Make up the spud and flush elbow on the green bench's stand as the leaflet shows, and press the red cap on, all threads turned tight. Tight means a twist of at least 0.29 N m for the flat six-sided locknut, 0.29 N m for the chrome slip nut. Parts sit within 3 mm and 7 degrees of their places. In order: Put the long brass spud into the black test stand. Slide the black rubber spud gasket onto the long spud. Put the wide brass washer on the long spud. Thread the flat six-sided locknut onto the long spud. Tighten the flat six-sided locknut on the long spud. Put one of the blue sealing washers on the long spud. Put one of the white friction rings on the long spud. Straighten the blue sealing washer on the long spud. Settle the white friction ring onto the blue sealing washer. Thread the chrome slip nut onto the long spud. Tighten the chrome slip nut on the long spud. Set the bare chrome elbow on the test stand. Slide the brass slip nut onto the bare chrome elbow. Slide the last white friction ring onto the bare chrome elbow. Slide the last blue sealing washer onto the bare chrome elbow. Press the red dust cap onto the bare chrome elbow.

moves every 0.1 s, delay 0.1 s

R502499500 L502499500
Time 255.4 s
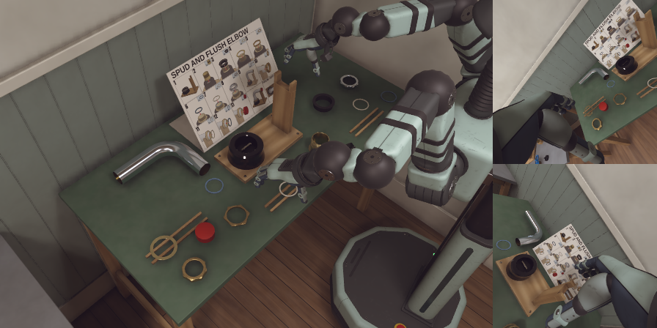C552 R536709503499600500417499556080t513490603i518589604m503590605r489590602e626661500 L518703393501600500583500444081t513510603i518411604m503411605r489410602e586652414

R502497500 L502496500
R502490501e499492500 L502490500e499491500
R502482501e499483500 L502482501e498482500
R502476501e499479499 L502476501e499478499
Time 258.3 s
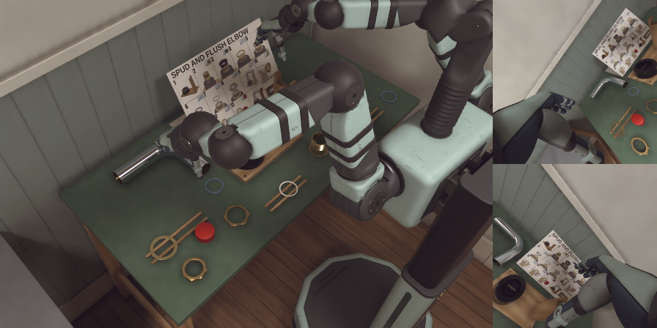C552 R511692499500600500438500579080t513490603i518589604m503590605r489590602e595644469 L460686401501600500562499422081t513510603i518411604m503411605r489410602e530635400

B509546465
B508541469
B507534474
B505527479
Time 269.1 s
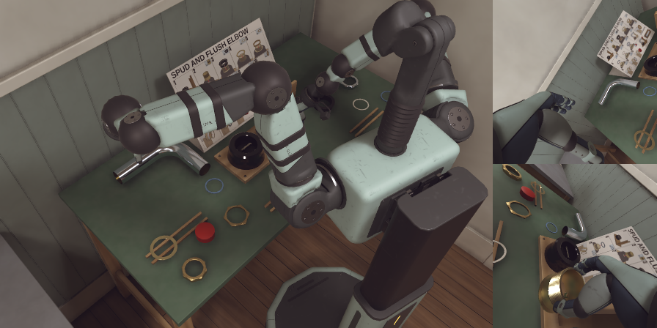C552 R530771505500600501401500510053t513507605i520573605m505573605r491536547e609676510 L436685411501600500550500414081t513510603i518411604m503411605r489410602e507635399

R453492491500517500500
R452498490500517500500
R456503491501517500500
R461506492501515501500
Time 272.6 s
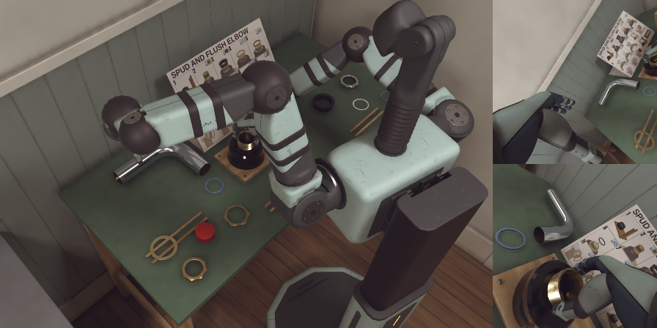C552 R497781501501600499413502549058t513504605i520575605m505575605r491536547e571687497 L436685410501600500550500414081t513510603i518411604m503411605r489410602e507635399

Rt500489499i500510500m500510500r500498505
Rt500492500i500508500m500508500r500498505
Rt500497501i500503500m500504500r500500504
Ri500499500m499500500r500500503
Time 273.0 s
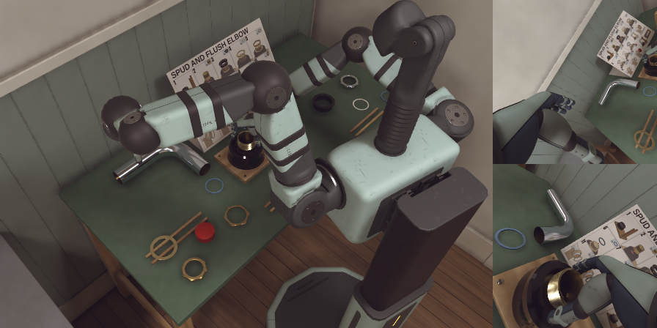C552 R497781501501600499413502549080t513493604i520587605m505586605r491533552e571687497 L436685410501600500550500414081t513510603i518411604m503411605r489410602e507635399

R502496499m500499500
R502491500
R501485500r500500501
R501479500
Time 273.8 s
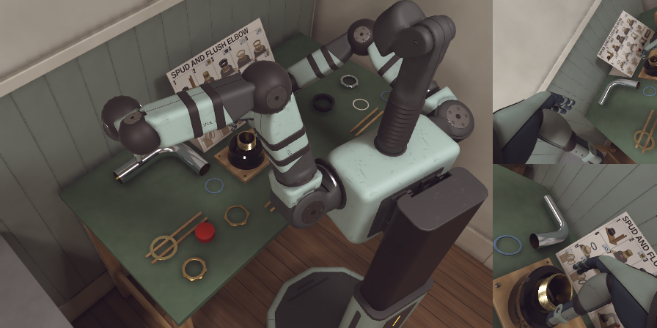C552 R497772501501600499413502549079t513494604i520585605m505585605r491534555e574680496 L436685410501600500550500414081t513510603i518411604m503411605r489410602e507635399

hold
hold
hold
R506492503500499500500t500504500i500496500m500497500
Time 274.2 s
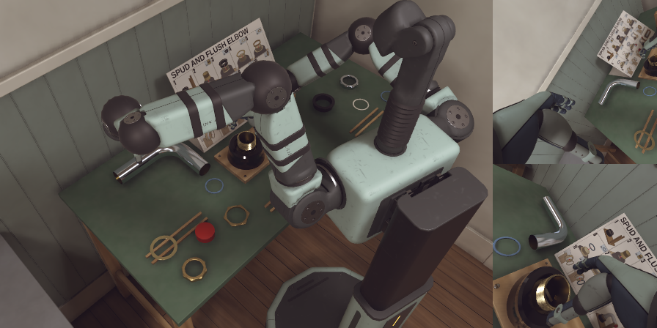C552 R497770501501600498413502549079t513494604i520585605m505585605r491534555e574680496 L436685410501600500550500414081t513510603i518411604m503411605r489410602e507635399

R511482509500498500500t500507500i500493500m500493500
R516471516500497501500t500510500i500491500m500490500
R521463520500496501500t500510500i500490500m500489500
R524459523500495500500t499511500i500490500m500489500
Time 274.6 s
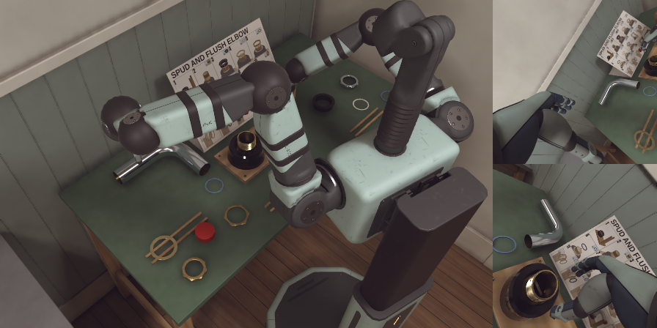C552 R502761506500600499411501546062t513502605i520576605m505577605r491534555e580674498 L436685410501600500550500414081t513510603i518411604m503411605r489410602e507635399

R525457523500495500500t499511500i500489500m500489500e536479506
R525457524500496500500t500511500i500489500m500489500e536482504
R526458526500495500500t500509500i500495500m500495500e535484502
R529463529500494500500t500503500i500495500m500495500e535488502
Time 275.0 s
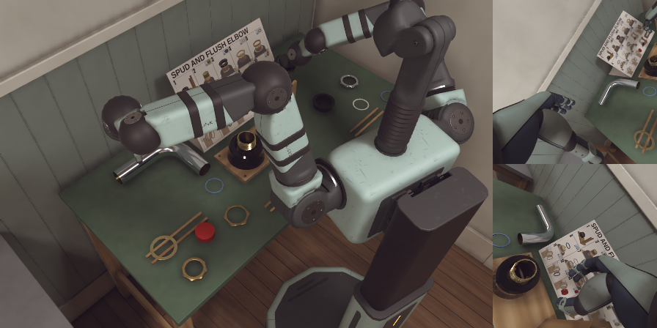C552 R512743516500600499408501540036t513515605i520563606m505563605r491534555e596664500 L436685410501600500550500414081t513510603i518411604m503411605r489410602e507635399

R533471532500494500500t500503500e534494504
R536482536500494500500t501506499i499495499m500495499r500500499e533500507
R539492538500493500500t500501500i500499500m500499500r501500500e530506508
R538504538500493500500r501500500e526511509
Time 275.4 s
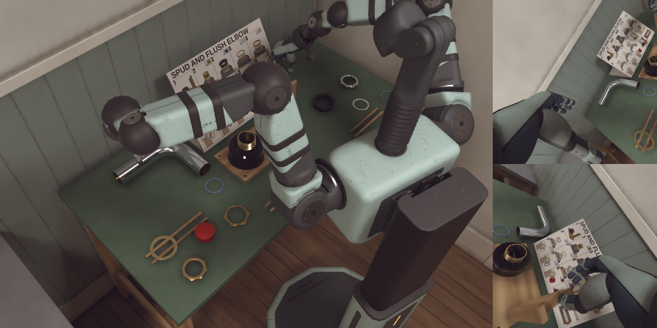C552 R527732531500600499405501531026t513520604i520559605m505559605r491534555e612661502 L436685410501600500550500414081t513510603i518411604m503411605r489410602e507635399

R537513536500493500500t500498500r500500501e521515511
R533525531500494500500
R528536527501495500500
R523544521501496500500
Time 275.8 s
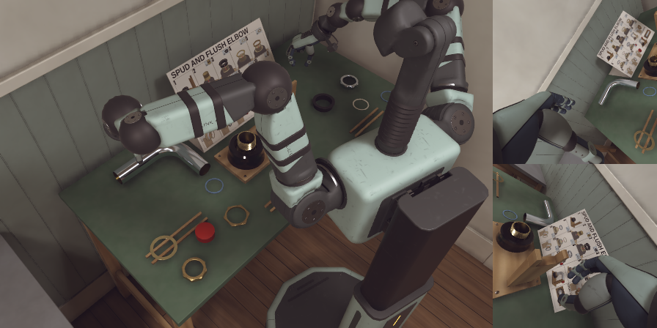C552 R542741546501600499402501521028t513519604i520559606m505560605r492534556e622667506 L436685410501600500550500414081t513510603i518411604m503411605r489410602e507635399

R520547518500496500500
R519548517500496500500
R518547517500497501500
R519547516500497501500
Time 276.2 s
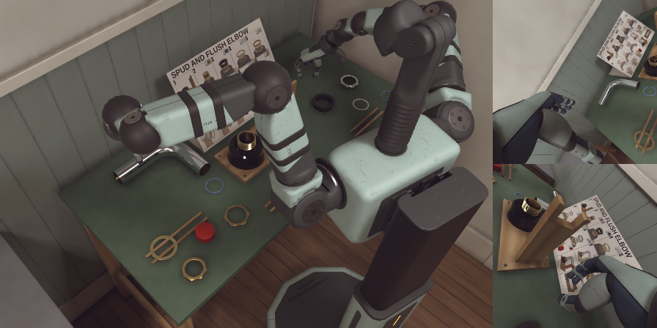C552 R550761554501600499401501515028t513519604i520559606m505560605r492534556e623678512 L436685411501600500550500414081t513510603i518411604m503411605r489410602e507635399

R519548516501497500500
R518546516501497500500
R516541515500497500500
R512531511500497500500
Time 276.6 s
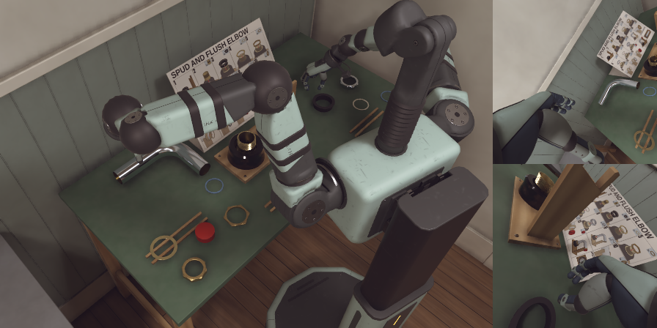C552 R558782562501600500401501510028t513519604i520559606m505560605r492534556e621693516 L436685411501600500550500414081t513510603i518411604m503411605r489410602e507635399

R508520506
R504509502
hold
hold
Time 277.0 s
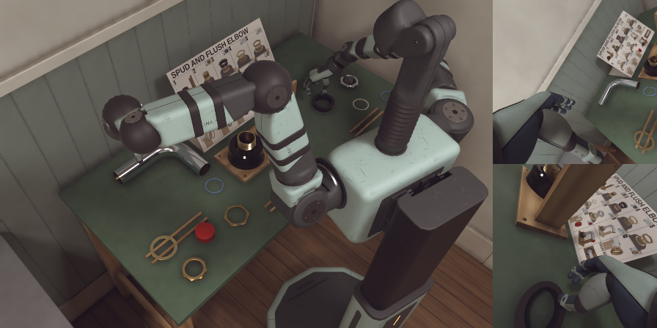C552 R561790565501600500400501508028t513519604i520559606m505560605r492534556e619702517 L436685411501600500550500414081t513510603i518411604m503411605r489410602e507635399

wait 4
R500499499
hold
hold
hold
R500507498500500501500
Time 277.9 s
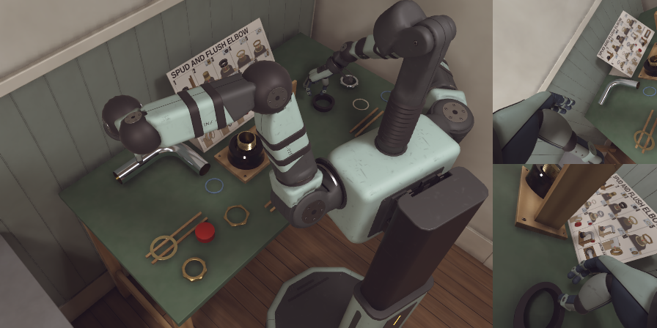C552 R560790565501600500400501509028t513519604i520559606m505560605r492534556e619702517 L436685410501600500550500414081t513510603i518411604m503411605r489410602e507635399

R500515497500499501500
R500516498
R500513498
R500511498
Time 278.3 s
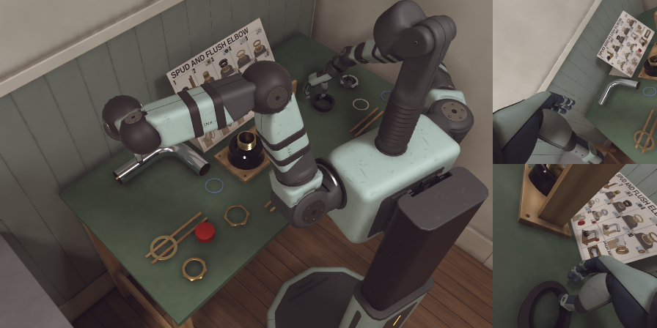C552 R560795565500600500400500508028t513519604i520559606m505560605r492534556e618706517 L436685411501600500550500414081t513510603i518411604m503411605r489410602e507635399

R500509499
R501506499
hold
hold
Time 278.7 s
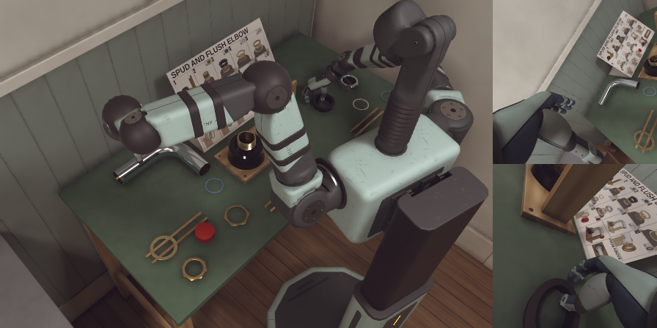C552 R560799564500600500400500508028t513519604i520559606m505560605r492534556e617709517 L436685411501600500550500414081t513510603i518411604m503411605r489410602e507635399

hold
Rt500504500i500496500m500496500
Rt500505500i500494500m500495500
Rt500505500i500494500m500495500
Rt500504500i500494500m500495500
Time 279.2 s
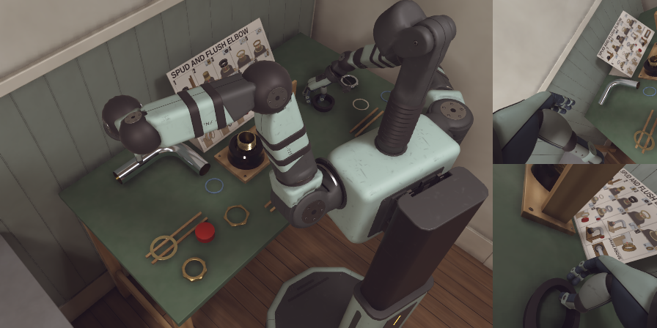C552 R560799564500600500400500508020t513522604i520555606m505556605r492534556e617709517 L436685411501600500550500414081t513510603i518411604m503411605r489410602e507635399

Rt500504500i500494500m500495500
Rt500504500i500494500m500495500
Rt500504500i500493500m500495500
Rt500504500i500493500m500494500
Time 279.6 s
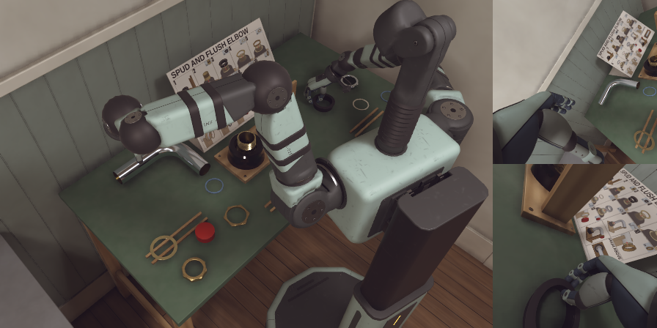C552 R560799564500600500400500508010t513527604i520549606m505550606r492534556e617709517 L436685411501600500550500414081t513510603i518411604m503411605r489410602e507635399

Rt499504500m500494500
Rt500501500i499497499m500498500
Rt500506498i498495498m500498498r500500499
Rt501511496i498494497m500497497r500500497
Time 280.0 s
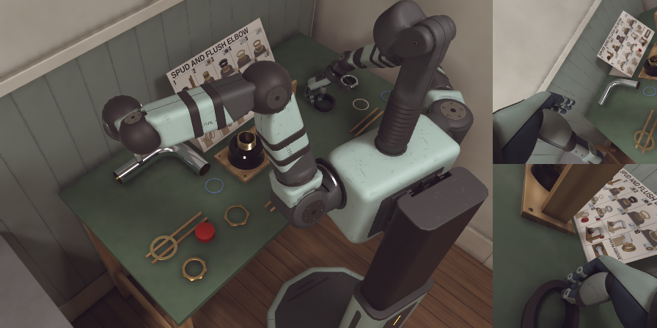C552 R560799564500600500400500508005t513527605i520544606m505546606r492534556e617709517 L436685410501600500550500414081t513510603i518411604m503411605r489410602e507635399

Rt502515495m499496497
hold
Rt502513496r500500498
Rr500500498
hold
Rt503513496r500500498
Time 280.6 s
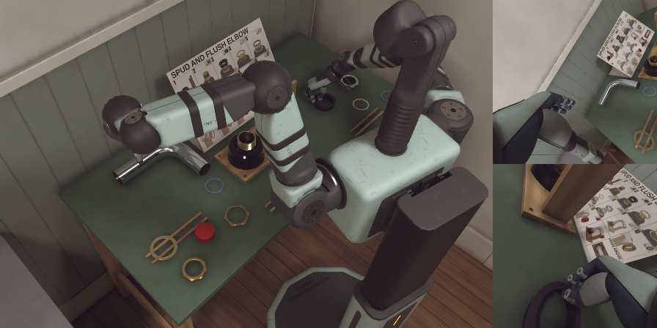C552 R560799564500600500400500508004t512527605i520543606m505546605r492534552e617709517 L436685410501600500550500414081t513510603i518411604m503411605r489410602e507635399

hold
R500495499
R500487499m500497499r500501498
R499477498
R497468494e508477500
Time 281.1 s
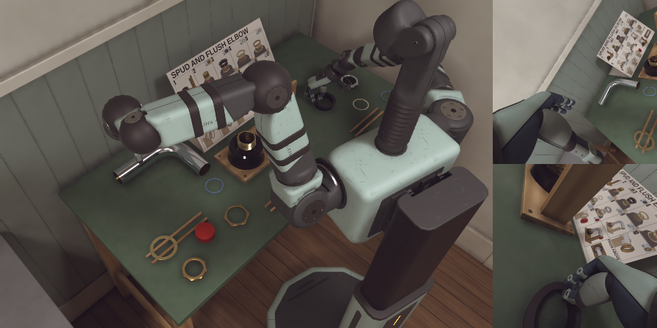C552 R560797564500600500400500508004t512527605i520543606m505546605r492534550e618707517 L436685411501600500550500414081t513510603i518411604m503411605r489410602e507635399

R493460489r500501498e510470498
R489455483499501500500e509466496
R486452480498501499500
R485452479
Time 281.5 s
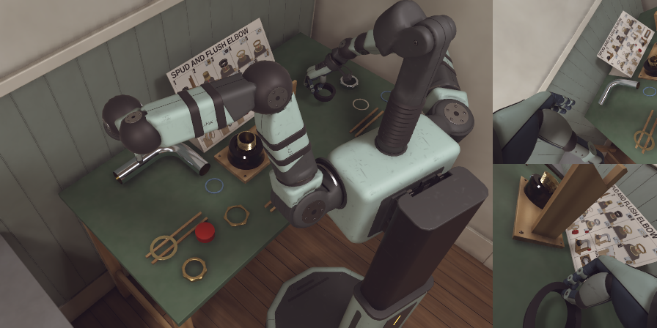C552 R557781560500600499400500508004t512527605i520543606m505546605r492535547e622694516 L436685411501600500550500414081t513510603i518411604m503411605r489410602e507635399

R484452479498500499500
R485451479
R485452479498501500500
R485452478
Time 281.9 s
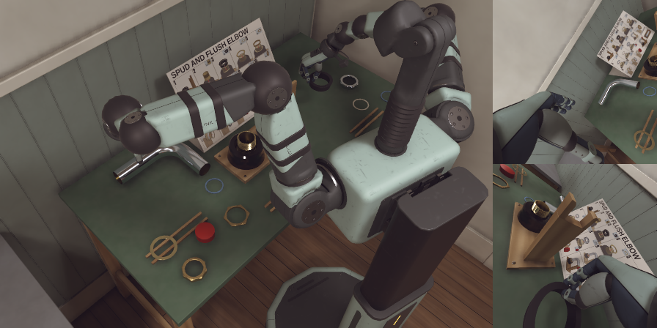C552 R549757550501600497400501509004t512527605i520543606m505546605r492536547e624676511 L436685411501600500550500414081t513510603i518411604m503411605r489410602e507635399

R484453478499501499500
R482454478499500499500
R476459476499500499500e488482490
R468466474
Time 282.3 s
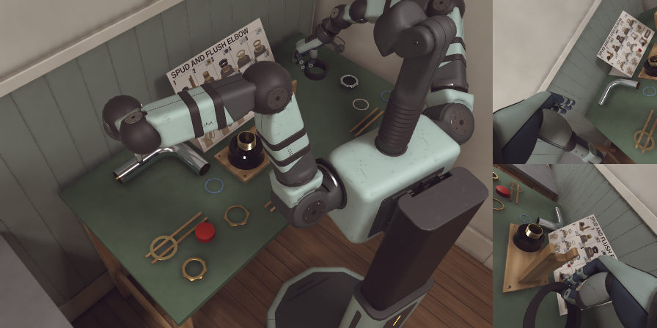C552 R543739542501600495401502510004t512527605i520543606m505546605r492536547e623667506 L436685410501600500550500414081t513510603i518411604m503411605r489410602e507635399

R462476473500500498500
R457485473501500498500
R455495472501500498500t504514495r500501500
R456503472501500499500
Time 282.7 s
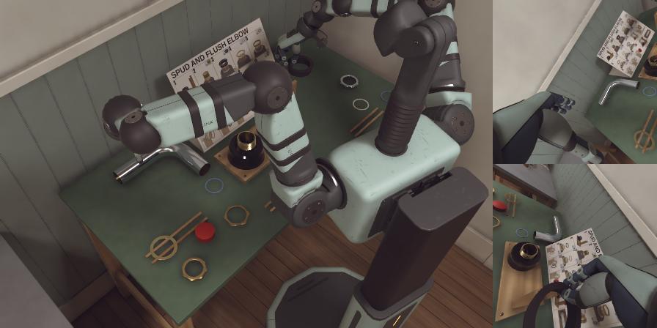C552 R526728530504600496401504510004t512527605i520543606m505546605r492536547e611661502 L436685411501600500550500414081t513510603i518411604m503411605r489410602e507635399

R459513472502499500500
R466526473
R471535475
R475539477501500501500
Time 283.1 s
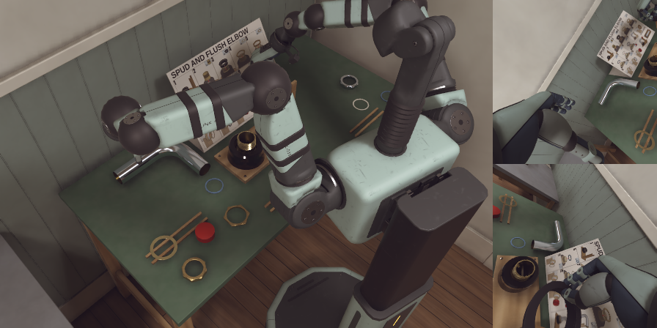C552 R506737517505600497401505509004t513528604i520544606m505546605r492536547e592665499 L436685410501600500550500414081t513510603i518411604m503411605r489410602e507635399

R477540478501499501500
R477541477501499501500e472528500
R478541478501499501500
R479538479
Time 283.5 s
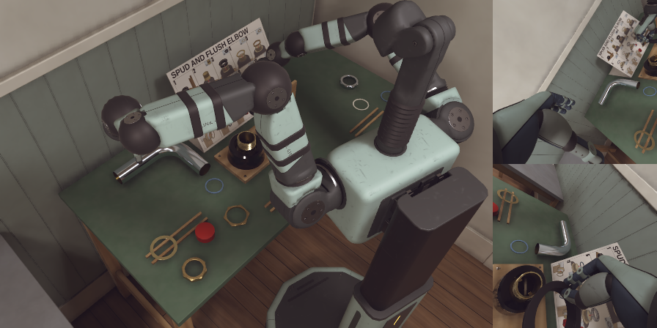C552 R495755507505600498400505509004t513528604i520544606m505546605r492536547e579676499 L436685410501600500550500414081t513510603i518411604m503411605r489410602e507635399

R483531483501499501500
R488523487
R494512493
R499504497500500501500
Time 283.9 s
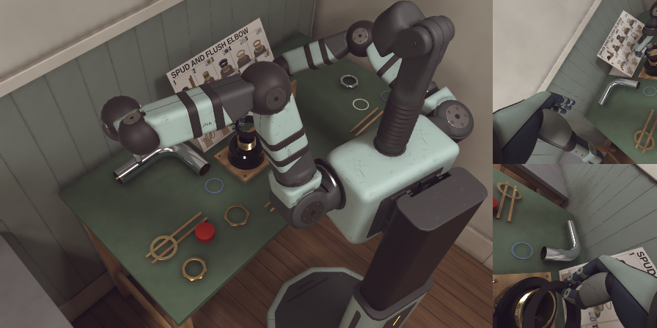C552 R488767501504600499400504507004t513528604i520544606m505546605r492536547e572684496 L436685410501600500550500414081t513510603i518411604m503411605r489410602e507635399

hold
hold
hold
hold
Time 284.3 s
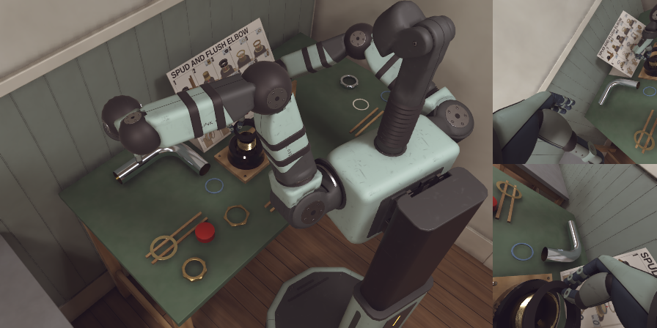C552 R487768501503600499400503507004t513528604i520544606m505546605r492536547e572684496 L436685410501600500550500414081t513510603i518411604m503411605r489410602e507635399

hold
hold
R502499500
hold
R502499500
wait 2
R502505499498500503500
R502511498496500505500
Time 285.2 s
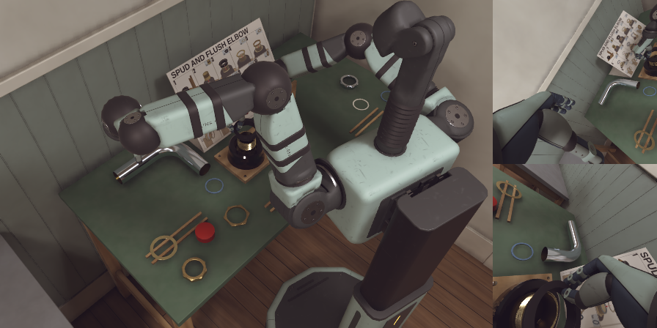C552 R487769501501600498400502507004t513528604i520544606m505546605r492536547e573685497 L436685410501600500550500414081t513510603i518411604m503411605r489410602e507635399

R502512498497500504500
R502509499
R501508499
R501508499
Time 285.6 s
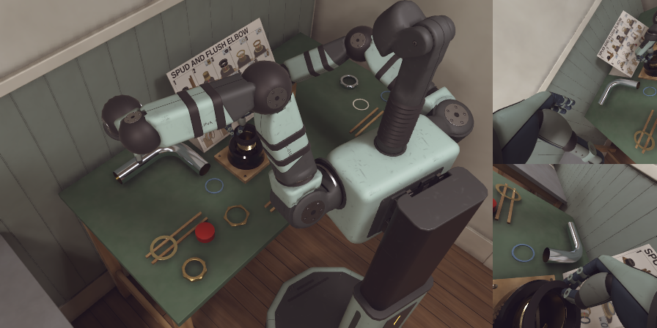C552 R487773501498600496400498507004t513528604i520544606m505546605r492536547e574688499 L436685411501600500550500414081t513510603i518411604m503411605r489410602e507635399

hold
hold
hold
hold
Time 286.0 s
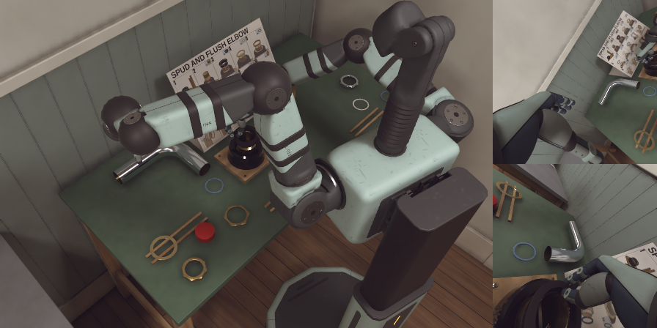C552 R487775500498600496400498507004t513528604i520544606m505546605r492536547e573690499 L436685410501600500550500414081t513510603i518411604m503411605r489410602e507635399

hold
Rt502513496i498494497m500497499
hold
hold
Rt501507498i500497499m500499499
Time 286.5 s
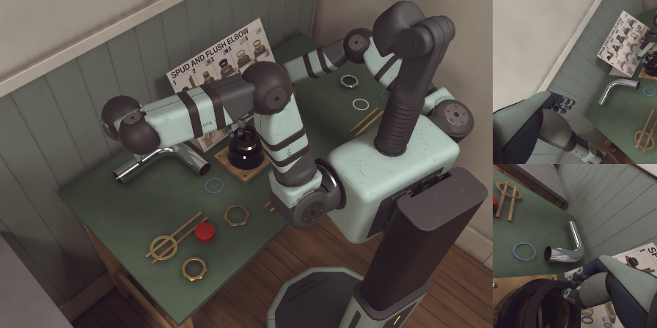C552 R487775500498600496400498507004t512528604i520544606m505546605r492536547e573690499 L436685410501600500550500414081t513510603i518411604m503411605r489410602e507635399

Rt501500500i500501500m500501500
hold
Rt501500500i500502501m500501500
Ri500503501m500501500
